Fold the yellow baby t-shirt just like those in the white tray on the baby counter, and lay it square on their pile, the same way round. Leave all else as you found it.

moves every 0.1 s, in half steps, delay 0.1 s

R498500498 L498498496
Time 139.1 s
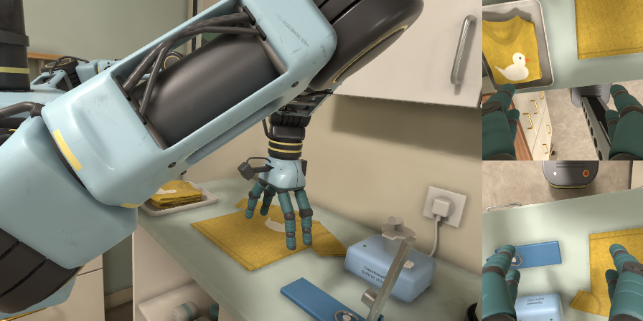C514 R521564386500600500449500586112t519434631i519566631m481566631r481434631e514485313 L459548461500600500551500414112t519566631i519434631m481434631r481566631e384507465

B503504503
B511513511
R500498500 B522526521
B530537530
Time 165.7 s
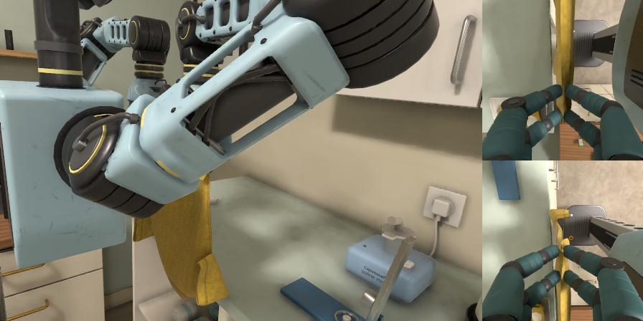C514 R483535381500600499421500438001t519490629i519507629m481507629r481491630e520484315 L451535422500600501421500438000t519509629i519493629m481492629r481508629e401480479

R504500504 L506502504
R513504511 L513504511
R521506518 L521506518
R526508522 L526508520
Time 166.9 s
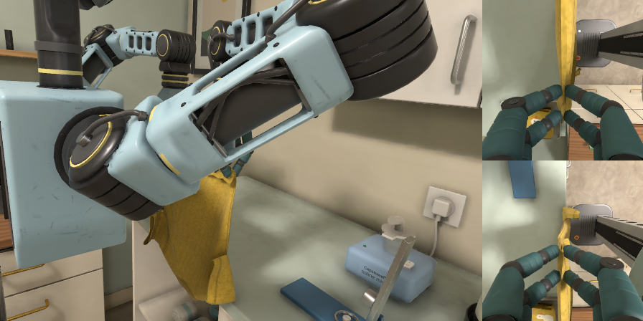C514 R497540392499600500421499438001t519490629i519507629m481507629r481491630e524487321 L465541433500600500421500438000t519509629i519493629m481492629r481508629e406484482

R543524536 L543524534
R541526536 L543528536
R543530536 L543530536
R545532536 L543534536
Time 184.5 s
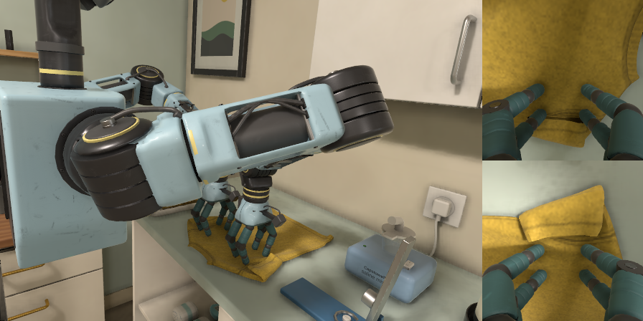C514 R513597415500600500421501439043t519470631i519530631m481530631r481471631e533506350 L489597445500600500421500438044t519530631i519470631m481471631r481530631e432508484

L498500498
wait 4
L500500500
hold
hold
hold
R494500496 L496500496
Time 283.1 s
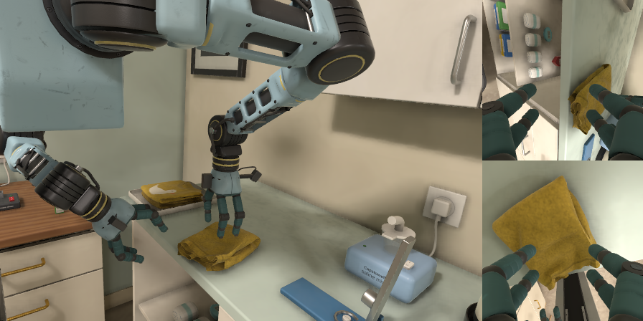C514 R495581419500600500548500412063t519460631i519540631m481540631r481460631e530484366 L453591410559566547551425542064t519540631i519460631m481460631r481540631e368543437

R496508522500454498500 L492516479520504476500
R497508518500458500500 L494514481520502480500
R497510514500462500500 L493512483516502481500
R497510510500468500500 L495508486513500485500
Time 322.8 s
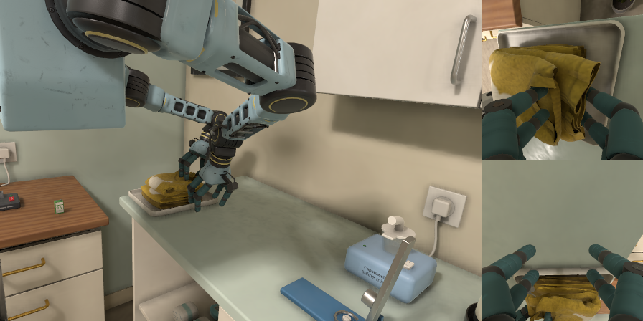C514 R483585459479594527421499438064t519460631i519540631m481540631r481460631e517498380 L464584509466590473571543556036t519526631i519474631m481474631r481525631e421511484

L513496507509500491500
L513496507509500491500t500499500
L514496505509500491500t500499500
L512496505507500491500
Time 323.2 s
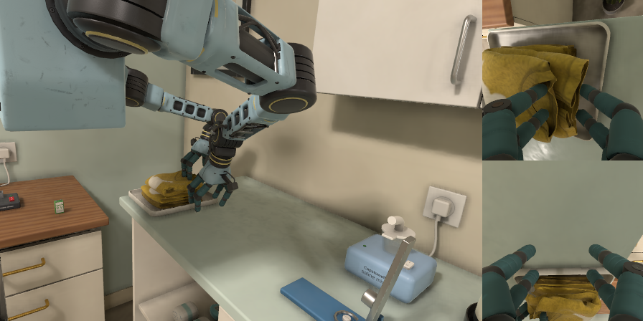C514 R483585460478594526421499438064t519460631i519540631m481540631r481460631e517498380 L466584511470593477573538557037t519526631i519474631m481474631r481526631e420510485

L510496505507500493500
hold
hold
hold
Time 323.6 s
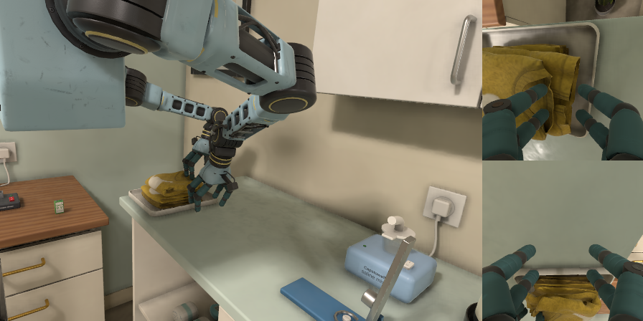C514 R483585460479594526421499438064t519460631i519540631m481540631r481460631e517498380 L468583512474594480574533558036t519526631i519474631m481474631r481526631e419510486

hold
hold
hold
hold
L498496494
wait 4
L498496496505500492500
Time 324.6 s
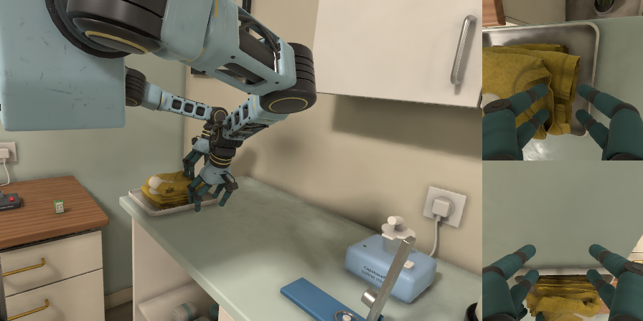C514 R483585460479594526421499438064t519460631i519540631m481540631r481460631e517498380 L468583512474594480574533558036t519526631i519474631m481474631r481526631e418510486

L498492496511500485500
L496490496516500479500
L496490496516500479500m500501500
L495492494511500485500t500496499i500506499m500507498r500494499
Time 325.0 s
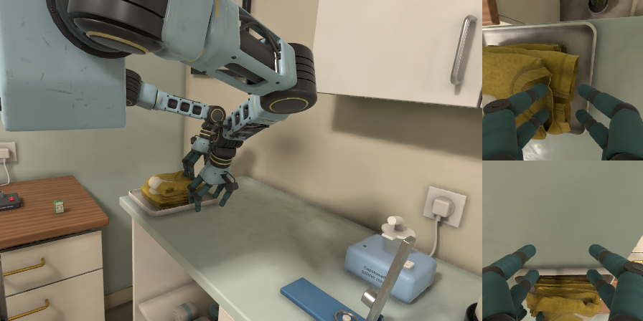C514 R483585460478594526421499438064t519460631i519540631m481540631r481460631e517498380 L468583512480597484576526559036t519526631i519474631m481474631r481526631e412511487

L495496492t500496500i500504500m500505500r500496500
L495498492t500496500i500504500r500496500
L493500493t500498500i500503500m500504500r500497500
L493498493t500497500i500504500m500503500r500497500
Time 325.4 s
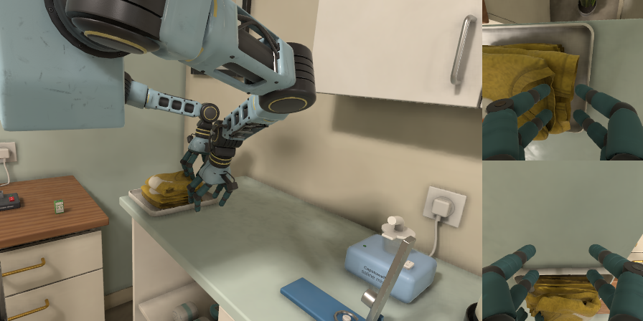C514 R483585459479594527421499438064t519460631i519540631m481540631r481460631e517498380 L468582511486598489578518560029t519522631i519477631m481479631r481522631e406511489

L493500493m500504499r500496500
L493500491t500494499i500508498m500509497r500491498
L493500491t500496500i500504500m500504500r500496500
L493500491t500496501i500503501m500503501r500497501
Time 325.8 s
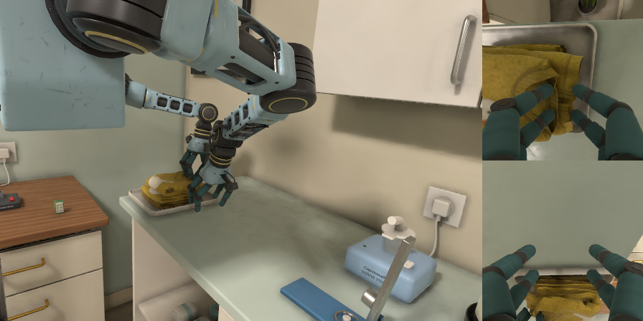C514 R483585460479594526421499438064t519460631i519540631m481540631r481460631e517498380 L467582511486598489578518560020t519518630i519482630m481484630r481517630e404511489

L493500491t500497501i500502501m500501502r500498501
Lt500496501i500503501m500503501r500497501
L495498492t500495500i500504500m500505500r500495500
L495498492t500494500i500505500m500505500r500495500
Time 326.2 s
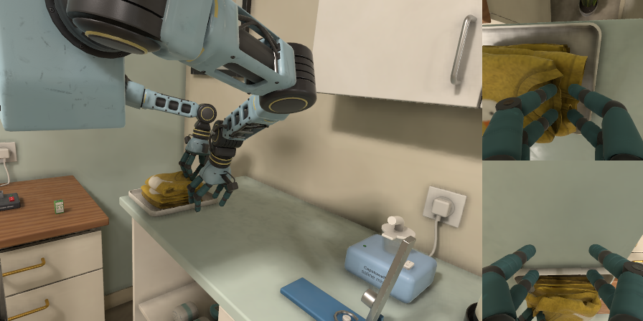C514 R483585460479594526421499438064t519460631i519540631m481540631r481460631e517498380 L466583510486598489578518560012t519514631i519486631m481487631r481513631e403511489

L493498491t500494500i500505500m500505500r500495500
Lt500494500i500505500m500505500r500495500
Lt500494500i500505500m500505500r500495500
Lt500494500i500505500m500505500r500495500
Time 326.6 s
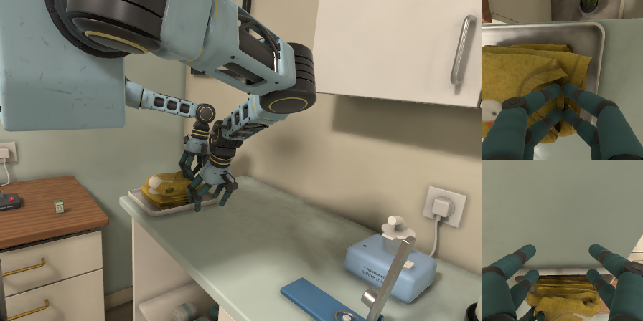C514 R483585460479594526421499438064t519460631i519540631m481540631r481460631e517498380 L465583509486598489578518560000t519507632i519491631m481493631r481508631e402511489

Lt500494499i500507499m500506499r500494499
Li500508499m500507499r500493499
Lt500493497i500509497m500508497r500493497
Lt500488494i500515493m500514493r500486493
Lt500485492i500521489m500520489r500480489
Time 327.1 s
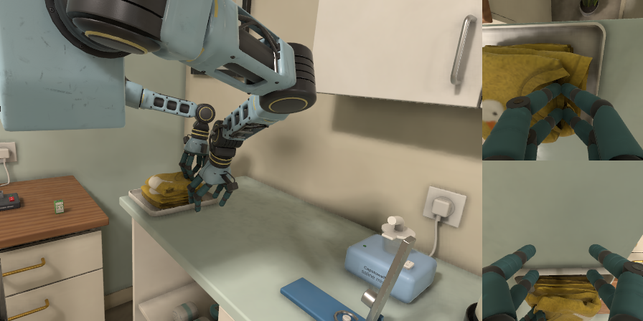C514 R483585460479594526421499438064t519460631i519540631m481540631r481460631e517498380 L465583509486598489578518560000t519504633i519491633m481495632r481506632e402511489

Lt500484492
Li500521489
hold
hold
Lt500487493
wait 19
L502500498
L504500500
L506498502
L506498502
L508498503502498498500
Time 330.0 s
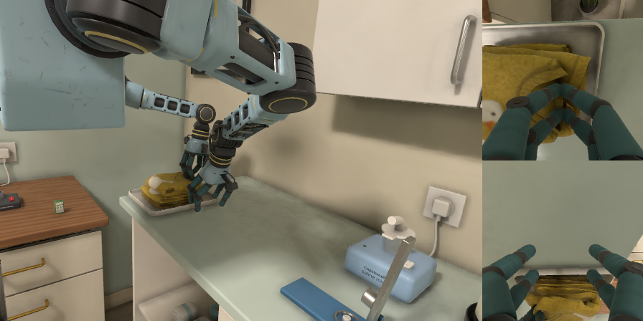C514 R483585460479594526421499438064t519460631i519540631m481540631r481460631e517498380 L465583510486598489578518560000t519502632i519492633m481495632r481506632e403511489

L508498503
L508498505
L508498505
L508498505
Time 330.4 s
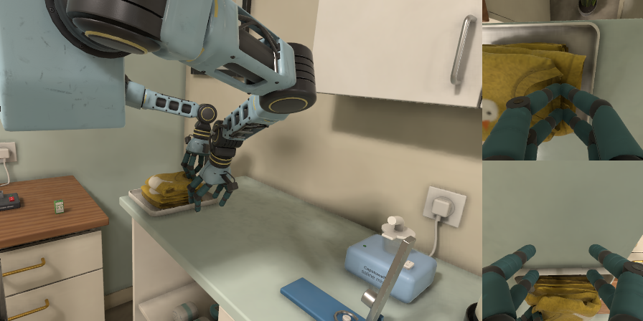C514 R483585460479594526421499438064t519460631i519540631m481540631r481460631e517498380 L466583511487599489577517561000t519502632i519492633m481495632r481506632e404511489

hold
hold
L500498498
hold
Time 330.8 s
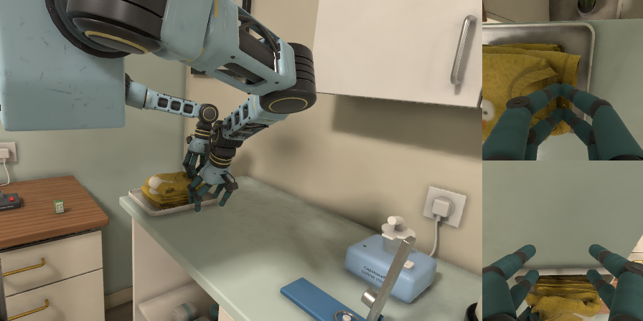C514 R483585460479594526421499438064t519460631i519540631m481540631r481460631e517498380 L468583512487599489577517561000t519502632i519492633m481495632r481506632e405511489

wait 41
L506498500
L510496505
L515496509
L515494509500502502500
L512490505500502500500
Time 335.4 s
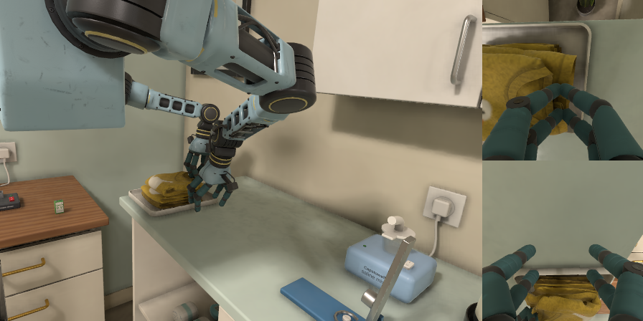C514 R483585460479594526421499438064t519460631i519540631m481540631r481460631e517498380 L469583513487599489577517561000t519502632i519492633m481495632r481506632e408511488

L506486502502500500500
L502478498504500498500
L498470496504500496500
L497466494504500494500t500493495i500514492m500513492r500487492
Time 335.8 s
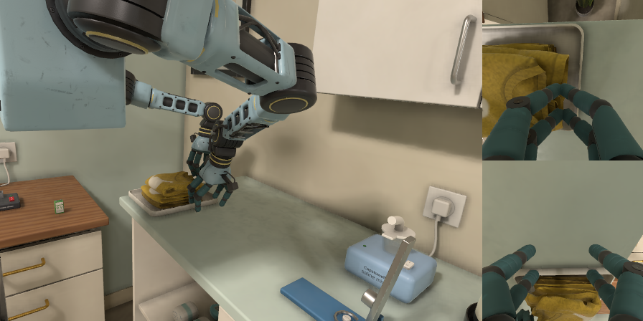C514 R483585460479594526421499438064t519460631i519540631m481540631r481460631e517498380 L471581514487599490578516561000t519502632i519492633m481495632r481506632e408510489

L495468494504500494500t500500497i500506496m500504496r500496496
L489470489504500494500t500512500i500494499m500491499r500508499
L485474485504500494500t500508500i500496500m500494500r500505500
L478474480504500494500t500511500i500490500m500489500r500511500e459486511
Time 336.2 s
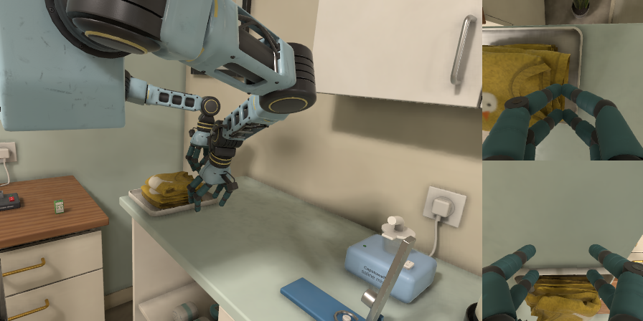C514 R483585460478594526421499438064t519460631i519540631m481540631r481460631e517498380 L470576513490599492578513561000t519507631i519492631m481493631r481507631e405509490

L474478476504500494500t500506500i500494500m500493500r500507500
L470482473504500494500t500507500i500492500m500492500r500508500
L468486473t500506500i500494500m500494500r500506500
L470492473502500494500t500505500i500494500m500494500r500506500
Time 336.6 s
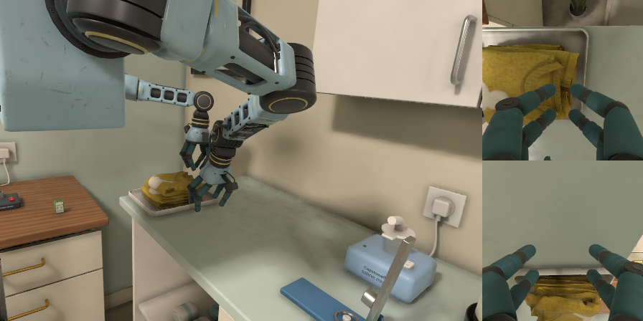C514 R483585460478594526421499438064t519460631i519540631m481540631r481460631e517498380 L466573511493600495578508562018t519517631i519483631m481483631r481517631e397507491

L470496473502500496500t500505500i500494500m500494500r500506500
L470498471502500494500
L470498471504500496500t500505500i500495500m500495500r500505500
L470498471504500496500r500504500
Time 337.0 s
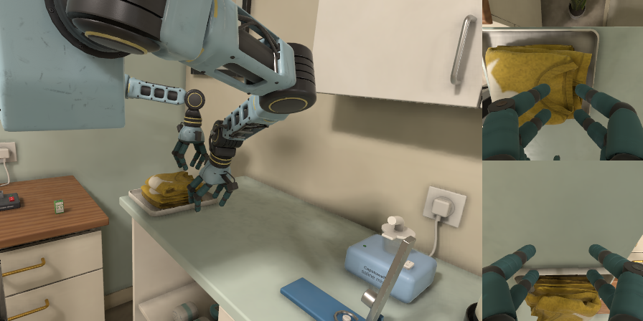C514 R483585460478594526421499438064t519460631i519540631m481540631r481460631e517498380 L462572507496600497579505562031t519524631i519476632m481476631r481523631e390506492

L472500474504500496500t500505500i500495500m500495500r500505500
L474500476502500496500t500504500r500504500
L476500478502500496500
L480502480
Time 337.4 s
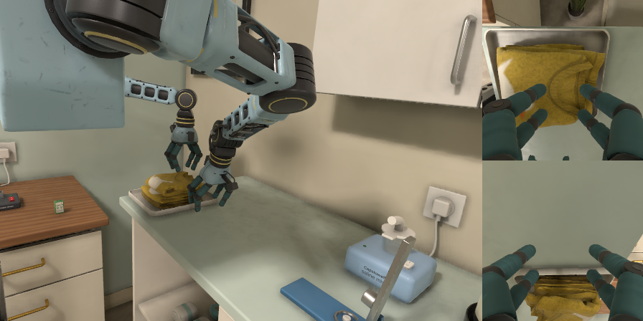C514 R483585459478594526421499438064t519460631i519540631m481540631r481460631e517498380 L457572503498600499579502562041t519529631i519472632m481472631r481528631e384504492

L483506483
L487510487500500498500
L489516489
L491516491
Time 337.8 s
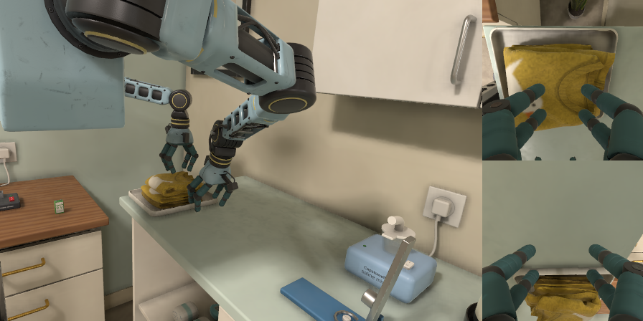C514 R483585459478594526421499438064t519460631i519540631m481540631r481460631e517498380 L454574501500600500579500562043t519530631i519471632m481471631r481530631e380503491

L493516491
L495510494
hold
hold
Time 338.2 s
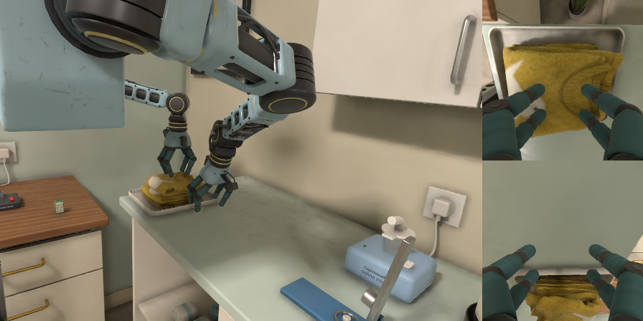C514 R483585460479594526421499438064t519460631i519540631m481540631r481460631e517498380 L453576500500600500579500562043t519530631i519471632m481471631r481530631e379503491

hold
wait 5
L498506496
L498512496
L498518496
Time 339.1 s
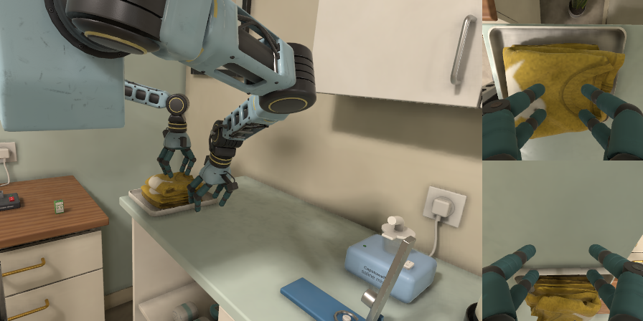C514 R483585459479594526421499438064t519460631i519540631m481540631r481460631e517498380 L453577500500600500579500562043t519530631i519471632m481471631r481530631e379503491

L500520496
L500520498
L500518498
L500516498
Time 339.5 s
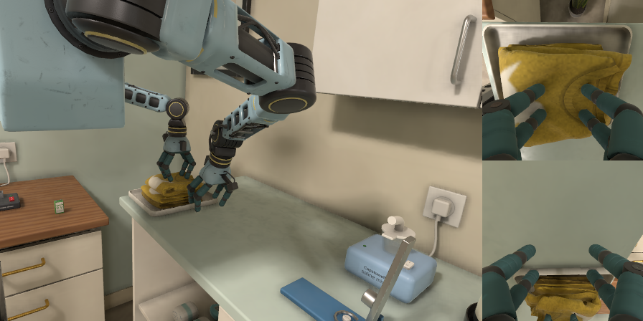C514 R483585460479594526421499438064t519460631i519540631m481540631r481460631e517498380 L453580500500600500579500562043t519530631i519471632m481471631r481530631e379504490

L500512496
L498510496
L498506498
L500504498
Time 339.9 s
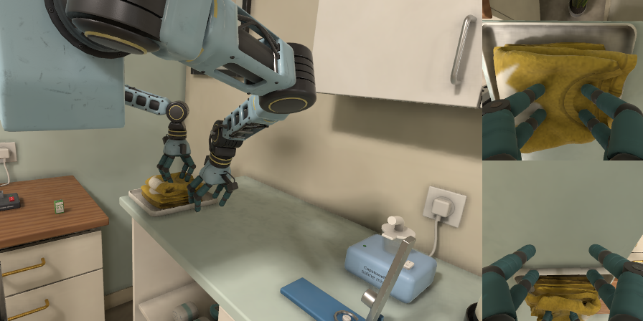C514 R483585459479594526421499438064t519460631i519540631m481540631r481460631e517498380 L453582500500600500579500562043t519530631i519471632m481471631r481530631e380505490

L502502500
L506500500
L506498502
L508498503
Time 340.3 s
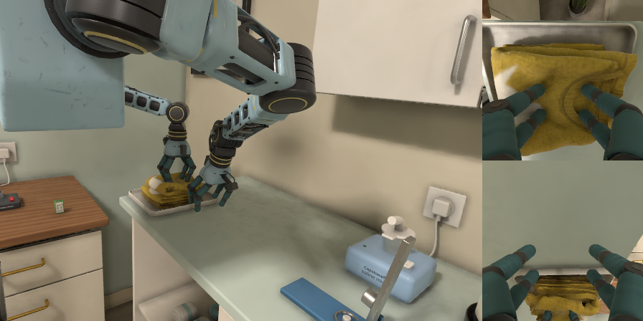C514 R483585459479594527421499438064t519460631i519540631m481540631r481460631e517498380 L454583500500600500579500562043t519530631i519471632m481470631r481530631e381506490

L508498503
L508498503
L508498503
L506498502
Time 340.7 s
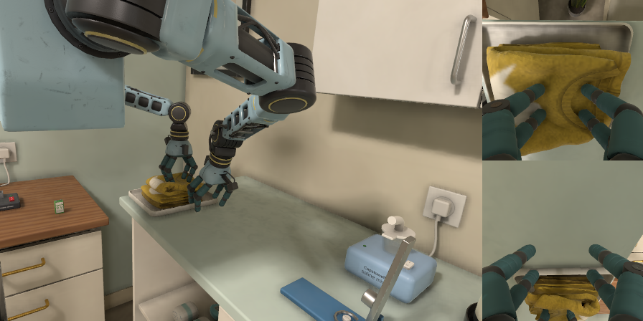C514 R483585459479594526421499438064t519460631i519540631m481540631r481460631e517498380 L455583501500600500579500562044t519530631i519470632m481470631r481530631e381506490

L506498502
hold
hold
hold
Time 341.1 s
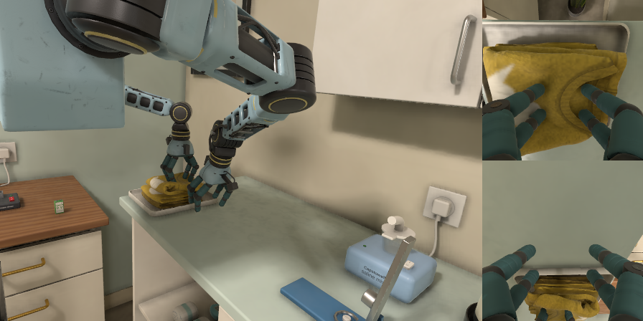C514 R483585459479594526421499438064t519460631i519540631m481540631r481460631e517498380 L456583502500600500579500562044t519530631i519470632m481470631r481530631e382507490

hold
hold
hold
hold
L500500498
hold
hold
hold
L500498498
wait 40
L500498498
L502500500502502502500
L504500502
L508500503
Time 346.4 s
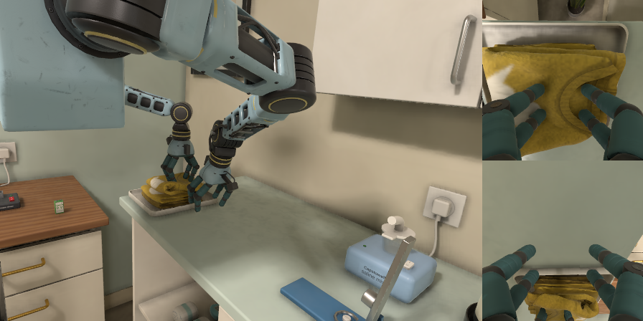C514 R483585459479594527421499438064t519460631i519540631m481540631r481460631e517498380 L456583502499600500579500561044t519530631i519470632m481470631r481530631e383507490

L510498505
L510498505
L509498507
L510498505
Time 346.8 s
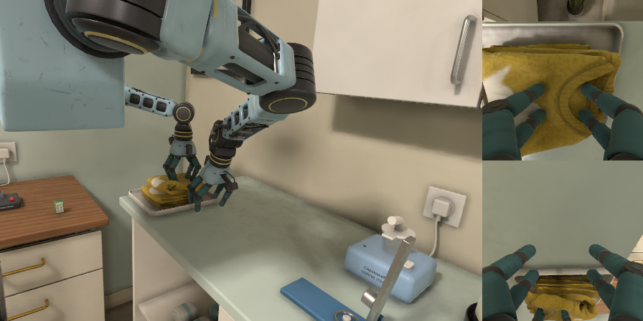C514 R483585459479594526421499438064t519460631i519540631m481540631r481460631e517498380 L457583503499600500579501561044t519530631i519470632m481470631r481530631e385508490

L510498505
L510498505
L508498505
L508498503
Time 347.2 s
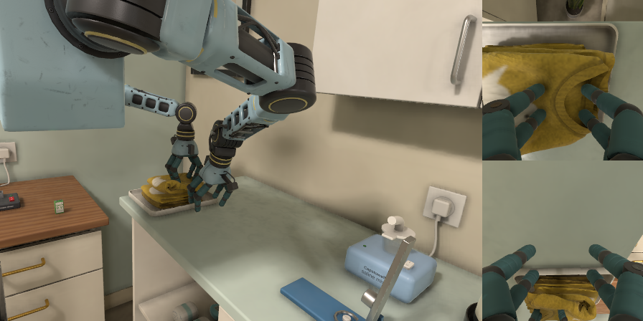C514 R483585459479594526421499438064t519460631i519540631m481540631r481460631e517498380 L459583504499600500579501561044t519530631i519470632m481470631r481530631e386508490

hold
hold
hold
L500498498
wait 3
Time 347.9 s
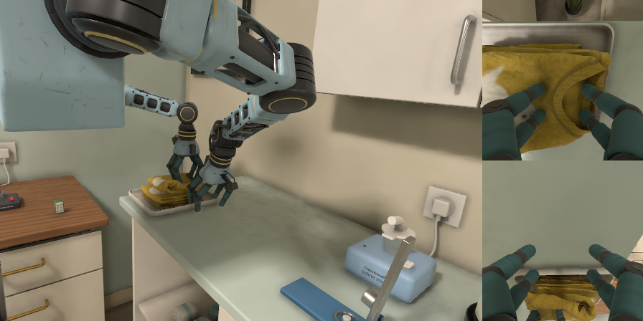C514 R483585459479594526421499438064t519460631i519540631m481540631r481460631e517498380 L460583505499600501579500561044t519530631i519470632m481470631r481530631e387508490

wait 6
L498498498505498492500
L498498498509498485500
L498498498514498479500
L500496498514500479500
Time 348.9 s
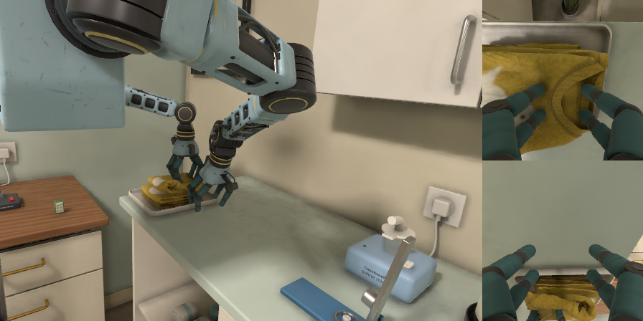C514 R483585460478594526421499438064t519460631i519540631m481540631r481460631e517498380 L460583505505600504578494562044t519530631i519470632m481470631r481530631e384507490

L502494498516500479500
L506494500516500479500
L506494500513500483500
L508494503511500485500
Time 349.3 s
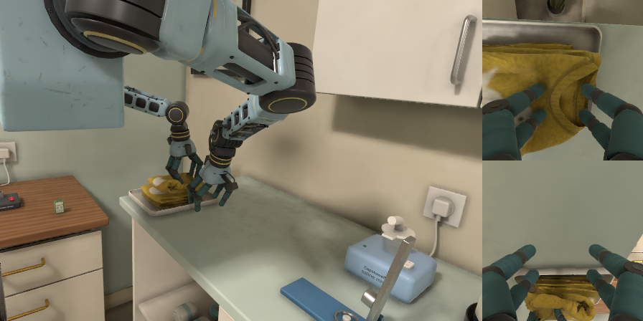C514 R483585459479594527421499438064t519460631i519540631m481540631r481460631e517498380 L460582506515598511577481561044t519530631i519470632m481470631r481530631e380506490

L508496505i500500499
L510498505m500500499
L508498505
L508498503
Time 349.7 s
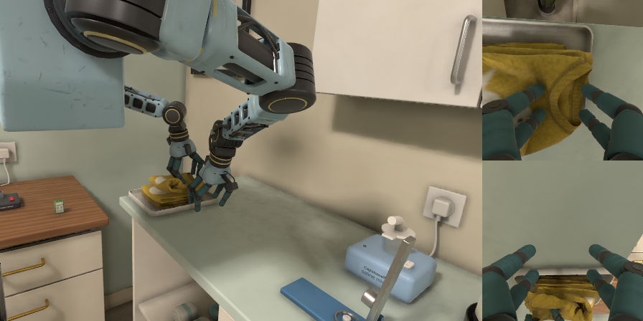C514 R483585459479594527421499438064t519460631i519540631m481540631r481460631e517498380 L462582507519597515576475560044t519530631i519470631m481470631r481530631e378506490

L506498500
Li500501500
hold
Lm500500501
hold
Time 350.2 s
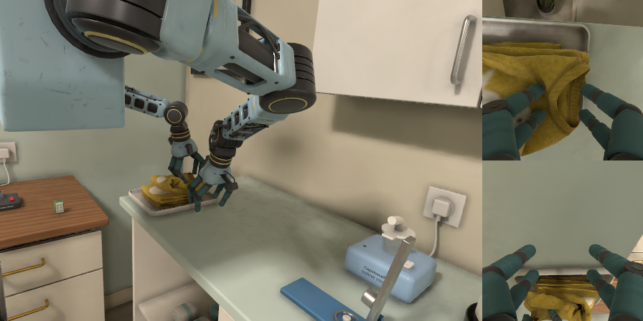C514 R483585459479594527421499438064t519460631i519540631m481540631r481460631e517498380 L463582507520597515576475560044t519530631i519470631m481470631r481530631e379506490

hold
Li500501501
L498496498i500500501
L498490498
L498484498
L500478498
L500474496502500498500
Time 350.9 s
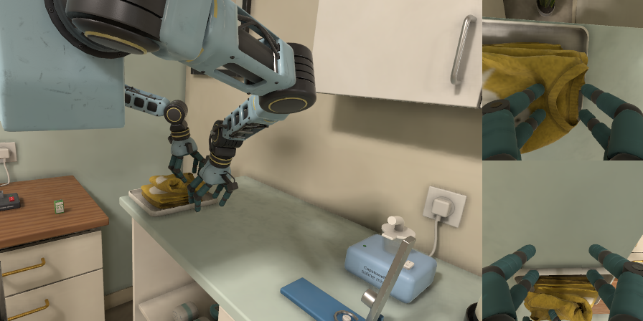C514 R483585460479594526421499438064t519460631i519540631m481540631r481460631e517498380 L463581508520597515576475560044t519530631i519470632m481470631r481530631e379506490

L500472496504502496500
L498468496504502494500
L495466494507500493500
L491462491507500493500t500506500i500494500m500494500r500506500
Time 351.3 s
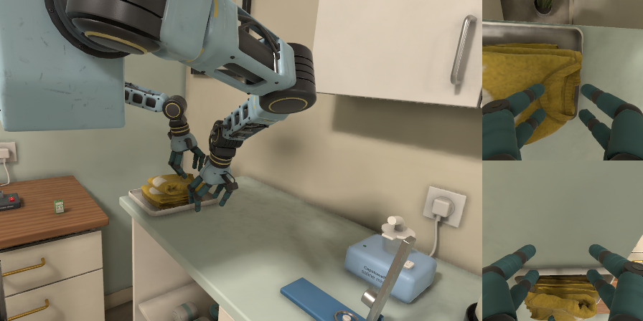C514 R483585459478594526421499438064t519460631i519540631m481540631r481460631e517498380 L463576507522596517576472559044t519530631i519470632m481470631r481530631e376503490

L487462487507500491500
L485464485507500491500
L481468482509500489500r500503500
L479472482509500489500
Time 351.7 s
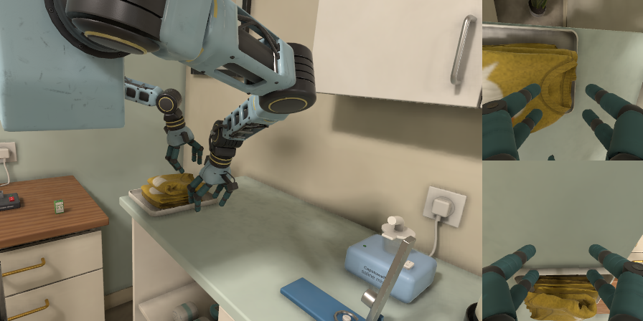C514 R483585459478594526421499438064t519460631i519540631m481540631r481460631e517498380 L461571506526594520574467558055t519536631i519465632m481465631r481535631e373500490

L478478478511500487500
L474484476511500485500
L470488471513500483500
L466490469513500483500
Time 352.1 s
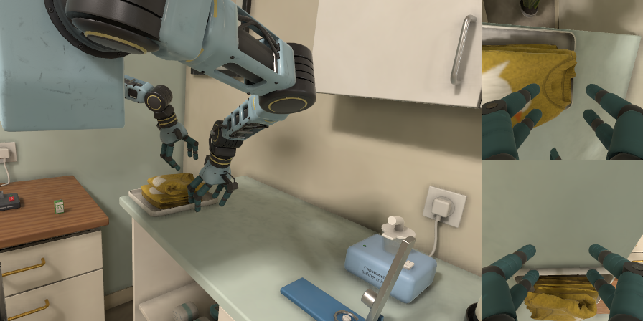C514 R483585460478594526421499438064t519460631i519540631m481540631r481460631e517498380 L457567504533591526571458556055t519536631i519465632m481464631r481536631e367495489

L463492467513500483500
L461494467513500483500
L461494467513500483500
L463496467513500483500
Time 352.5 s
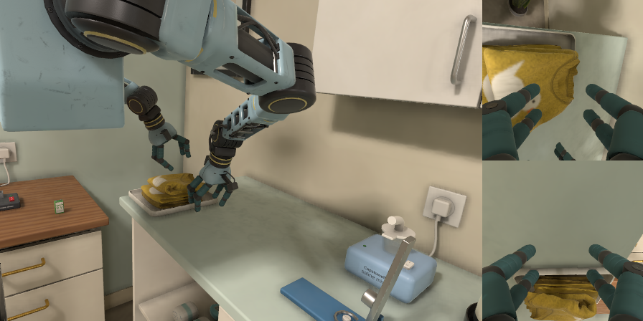C514 R483585459478594526421499438064t519460631i519540631m481540631r481460631e517498380 L451566499542584534566446552055t519536631i519464632m481464631r481536631e359486486

L465498467513502483500
L466500469511502485500
L470504471509502487500
L472508474509500489500
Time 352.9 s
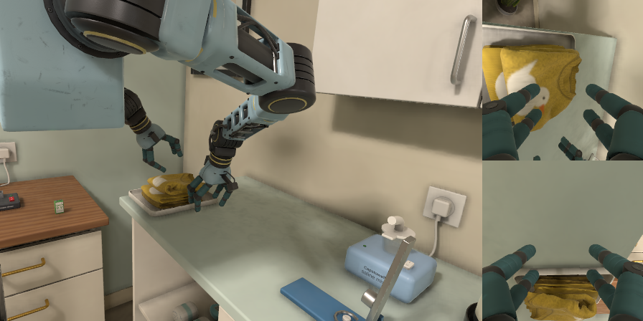C514 R483585459478594526421499438064t519460631i519540631m481540631r481460631e517498380 L446566495550578539561437548055t519536631i519464632m481464631r481536631e355481484

L472512476509500489500
L476514478509500489500
L476516478509500489500
L478516480507500491500
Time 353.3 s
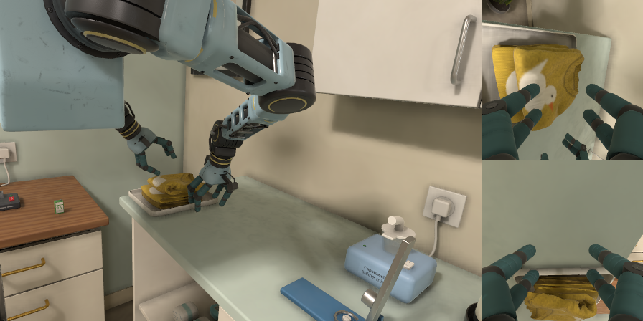C514 R483585459478594526421499438064t519460631i519540631m481540631r481460631e517498380 L442568491554572542557431545055t519536631i519464632m481464631r481536631e354480483

L480516480507500493500
L483516483507500493500
L485516485507500493500
L487512487
